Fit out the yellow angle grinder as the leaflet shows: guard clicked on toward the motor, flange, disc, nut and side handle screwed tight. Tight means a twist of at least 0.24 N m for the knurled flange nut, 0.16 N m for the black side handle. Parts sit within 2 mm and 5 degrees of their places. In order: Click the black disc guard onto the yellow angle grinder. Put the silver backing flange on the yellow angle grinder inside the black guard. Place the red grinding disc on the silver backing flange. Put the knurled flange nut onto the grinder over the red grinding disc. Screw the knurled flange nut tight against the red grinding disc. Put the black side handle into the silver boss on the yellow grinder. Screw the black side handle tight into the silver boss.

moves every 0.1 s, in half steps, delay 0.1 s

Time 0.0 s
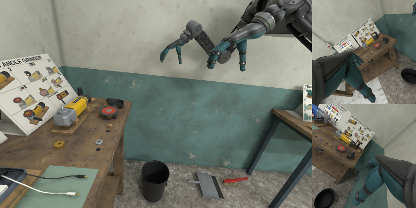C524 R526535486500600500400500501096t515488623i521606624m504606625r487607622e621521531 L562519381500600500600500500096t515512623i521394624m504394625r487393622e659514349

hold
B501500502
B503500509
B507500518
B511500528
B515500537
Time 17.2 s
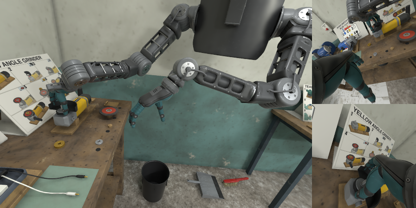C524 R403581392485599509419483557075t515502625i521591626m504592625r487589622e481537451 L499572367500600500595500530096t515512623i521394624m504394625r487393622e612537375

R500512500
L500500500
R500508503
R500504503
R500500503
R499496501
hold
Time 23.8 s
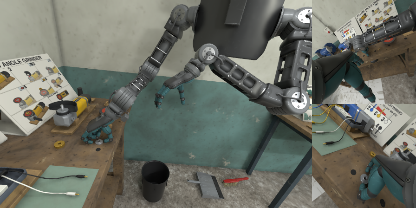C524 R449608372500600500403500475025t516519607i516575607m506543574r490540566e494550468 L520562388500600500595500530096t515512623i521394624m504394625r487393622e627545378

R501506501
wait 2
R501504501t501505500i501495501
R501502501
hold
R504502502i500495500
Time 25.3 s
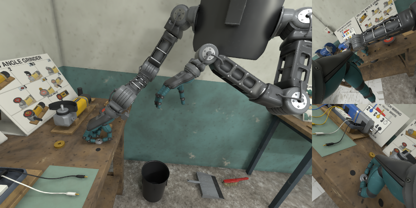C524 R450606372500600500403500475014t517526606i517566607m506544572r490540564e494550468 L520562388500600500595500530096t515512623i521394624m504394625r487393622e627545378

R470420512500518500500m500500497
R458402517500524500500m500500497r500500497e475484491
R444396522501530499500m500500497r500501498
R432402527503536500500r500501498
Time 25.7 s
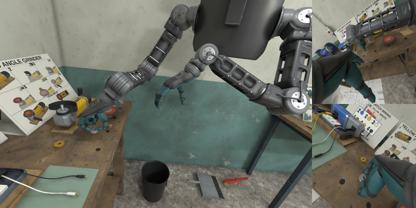C524 R444591375500600500401500486014t517526607i518566608m506544568r490540560e491548468 L520562388500600500595500530096t515512623i521394624m504394625r487393622e627545378

R420422534503546500500m500501498
R408444539501554501500r500501499
R396470544500560500500
R392486546500562500500
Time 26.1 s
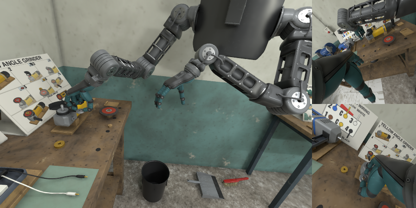C524 R428575381500600500401500517014t517526607i518566608m506544565r490542558e486544461 L520562388500600500595500530096t515512623i521394624m504394625r487393622e627545378

R401500543500558500500
R417506534501548501500e470464459
R450510522501530501500
R478510509
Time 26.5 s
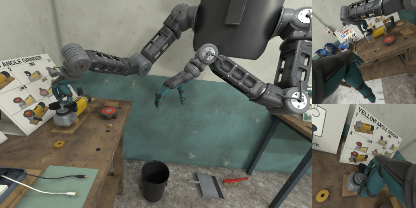C524 R409574390501600500416501553014t517526607i518566608m506545565r490542558e480538452 L520562388500600500595500530096t515512623i521394624m504394625r487393622e627545378

hold
Rt499501499i500496498
Rt499500499m500500501r500500501
Rm500499502
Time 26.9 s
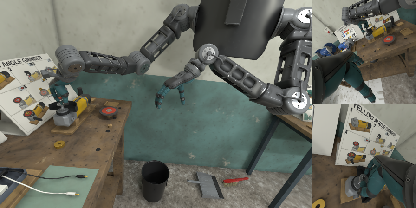C524 R406575391501600500418500558014t517526607i517566608m506545565r490542558e479536451 L520562388500600500595500530096t515512623i521394624m504394625r487393622e627545378

Rr500499502
R501504501499500501500m500500502
R501506504494500500500
R503510506492500500500
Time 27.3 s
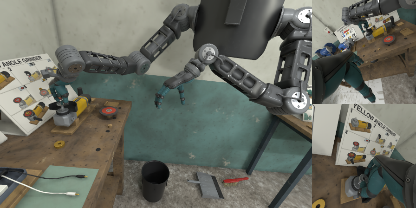C524 R406575391500600500418500558014t517525607i517566608m506544567r490541560e479536451 L520562388500600500595500530096t515512623i521394624m504394625r487393622e627545378

R501510504492500500500
R500510503
R499510501
R500510500
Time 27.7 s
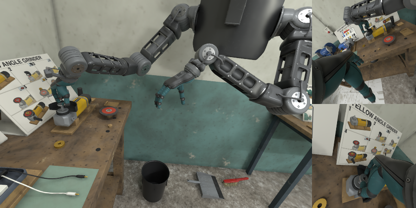C524 R406577391500600495418503558015t517525606i517565607m506544568r490541560e481538454 L520562388500600500595500530096t515512623i521394624m504394625r487393622e627545378

R501510501
Rt501503500
Rm500500499
Rt500502499
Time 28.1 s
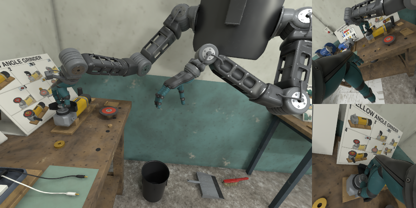C524 R407578392500600495418503558015t517525607i518565607m506544568r490541560e481538454 L520562388500600500595500530096t515512623i521394624m504394625r487393622e627545378

hold
hold
R499506501
R499510501m500500501
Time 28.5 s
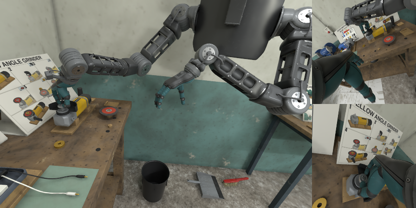C524 R407578392500600495418503558014t517525607i518565607m506544567r490541560e481538454 L520562388500600500595500530096t515512623i521394624m504394625r487393622e627545378

R499514501
R499514501
R499512501
R499508501t500503498m500500499
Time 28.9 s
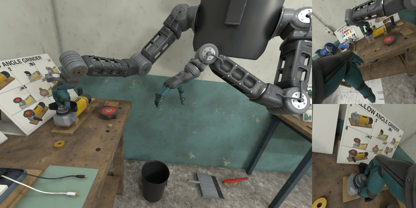C524 R407581392500600495418503558014t517525607i518565607m506544568r490541560e481539453 L520562388500600500595500530096t515512623i521394624m504394625r487393622e627545378

Ri501496499r500501499
Rt500504498m500500498
Rm500500498r500501498
hold
Rm500500499
Rt500502499i500498499
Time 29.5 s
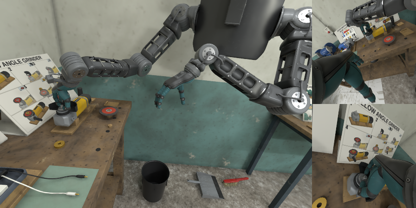C524 R407581392500600495418503558014t517525607i518565607m506544565r490542558e481539453 L520562388500600500595500530096t515512623i521394624m504394625r487393622e627545378

Rt500499500i500499500m500500501r500500501
Rt500498500i500502500m500500501
Rt500495500i500505500
Rt499493501i499508500m500500502r500499502
Rt499494500m500499505r500498504
Rt499499499m500500506r500499505
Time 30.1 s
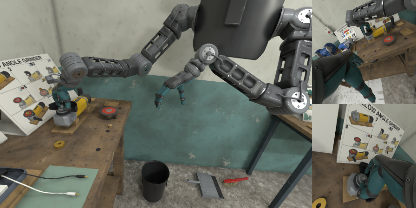C524 R406582392500600495418503558022t517520607i517570607m506544566r490542559e481539453 L520562388500600500595500530096t515512623i521394624m504394625r487393622e627545378

Rt500502499i499502501m500500505r500499504
R500490500i499502500m500500503r500500503
R500476500i499502501m500500502
R497464500i500501500
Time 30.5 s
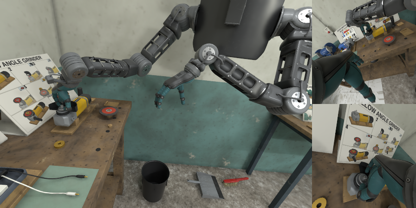C524 R407581392500600495418503558024t516520607i516573608m506544573r490540565e481539453 L520562388500600500595500530096t515512623i521394624m504394625r487393622e627545378

R499458499r500500501
R500462500
R501474501
R501486501
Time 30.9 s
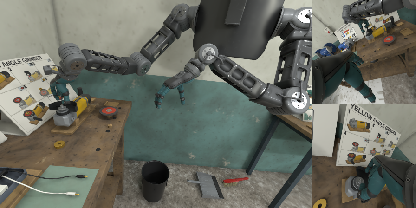C524 R406573392500600495418503558024t516520607i516574608m506544574r490541566e480538453 L520562388500600500595500530096t515512623i521394624m504394625r487393622e627545378

R500494500
hold
hold
hold
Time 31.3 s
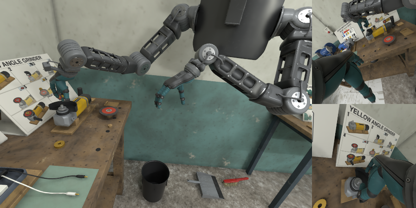C524 R406572392500600495418503558024t516520607i516574608m506544574r490541566e480537453 L520562388500600500595500530096t515512623i521394624m504394625r487393622e627545378

Rt500499501i500502501m500500501
Rt501490509i500513505m499504513r500500506
Rt501474514i501535507m498524534r498509529
Rt500458506i503546500m497564537r496547547
Rt497455490i505539493m499578519r494581533
Rt496470487i504521492m500556500r498572510
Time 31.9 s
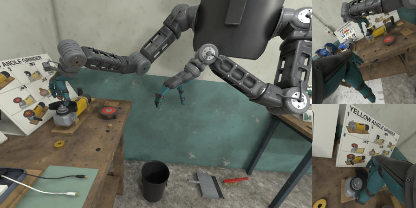C524 R406572392500600495418503558080t517494620i517609615m504569610r488552599e480537453 L520562388500600500595500530096t515512623i521394624m504394625r487393622e627545378

Rt499486491m501525494r502539493
Rm500510496r503516492
Rt501498497r501510494
R512500513500494500500t500507506i500489510m500489509r500492508
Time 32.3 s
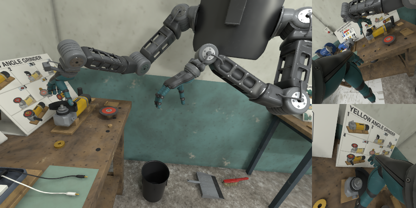C524 R406572392500600495418503558096t515465608i521629607m504627610r487624608e480537453 L520562388500600500595500530096t515512623i521394624m504394625r487393622e627545378

R536500535501484501500t500513510m500488510r500489509
R559506560504474504500i500487510m500487509r500487509
R575512578505468506500t500509505i500492505r500494504
R580522584507466504500i500493504m500495503r500496503e535528637
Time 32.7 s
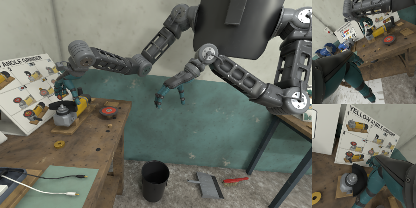C524 R413572398499600496413501549096t515475616i521618617m504617619r487617615e482542464 L520562388500600500595500530096t515512623i521394624m504394625r487393622e627545378

R580532584507464504500t500503501
R578542584508464503500t500503502i500498501
R579546582507466502500t500498499i500497501m500498501
R575544578507468502500t500495497i501500500m500499500
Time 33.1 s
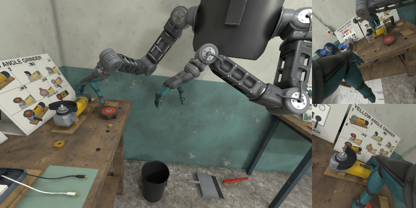C524 R429578415496600500404496526096t515481619i521612621m504613622r487613618e491546491 L520562388500600500595500530096t515512623i521394624m504394625r487393622e627545378

R568540570506470503500t500498499i501500500e543470611
R555532556504476502500t500504501i500498500m500499500e532466588
R537520540503484500500t500507503i499497501m500498501
R519510521503490500500
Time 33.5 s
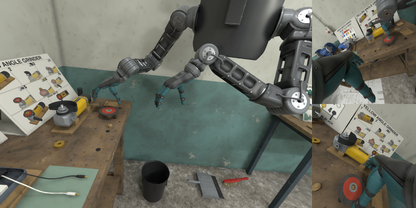C524 R443586429493600503400493505096t515479618i522610621m504611622r487613618e500541514 L520562388500600500595500530096t515512623i521394624m504394625r487393622e627545378

Rt500503501m500499500
Rt500498500i500503499m500502499
Rm500503499
hold
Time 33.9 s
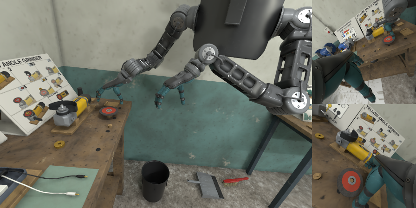C524 R445587432493600504400493500096t515484620i521609622m504610622r487613618e501539517 L520562388500600500595500530096t515512623i521394624m504394625r487393622e627545378

R500504500
R499514490i500501500
R498528477
R497538470
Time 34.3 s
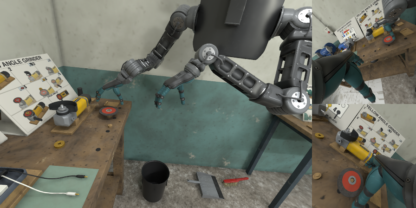C524 R445588431493600504400493501096t515482620i521612621m504612622r487613618e501539517 L520562388500600500595500530096t515512623i521394624m504394625r487393622e627545378

R497544473
R498540483
R497532491
R499526499
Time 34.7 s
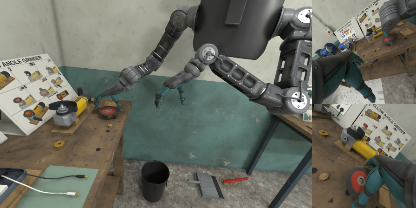C524 R444596426493600504400493501096t515481620i521612621m504612622r487613618e501543511 L520562388500600500595500530096t515512623i521394624m504394625r487393622e627545378

R499522501
R500516500
R500510500
Re494498500
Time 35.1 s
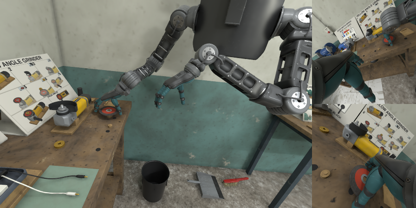C524 R444601426493600504400493501096t515481620i521612621m504612622r487613618e502544510 L520562388500600500595500530096t515512623i521394624m504394625r487393622e627545378

R500502500500502500500
hold
R500500500
hold
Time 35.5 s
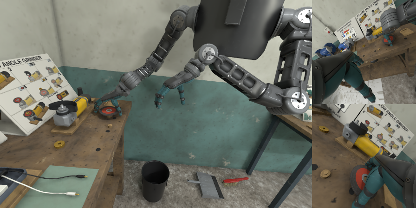C524 R444601426493600504400493502096t515481620i521612621m504612622r487613618e502544510 L520562388500600500595500530096t515512623i521394624m504394625r487393622e627545378

Rt500506503i500493503m500495503r500494503
hold
Rt500506503i500494503m500495503r500495503
Rt500501500i500497502m500495501r500495501
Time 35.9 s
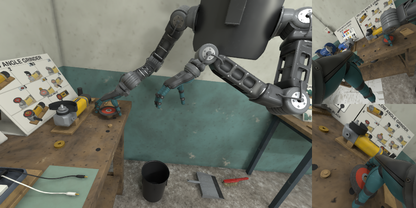C524 R444601426493600504400493502096t515483621i521607623m504609624r488609620e502544510 L520562388500600500595500530096t515512623i521394624m504394625r487393622e627545378

Ri500501499m500495500r500495500
Rm500495500r500495500
Ri500502499m500494500r500495500
Ri500502499m500494500r500494500
